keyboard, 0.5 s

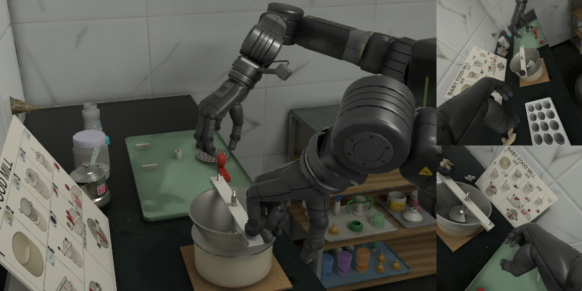R 3 423 934, 0 100 0, -86 0 -51, 34, tips 14 22 124, 24 71 126, 6 72 126, -10 40 66, -21 39 59. L 86 364 516, 0 100 1, 65 1 -76, 44, tips 15 -18 124, 24 -77 125, 7 -76 126, -10 -40 66, -22 -39 60. Base. Camera 589, 0 41 91, 100 1 0

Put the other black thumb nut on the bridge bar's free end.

R> a23 f22 w138 e6 x1 L> x1
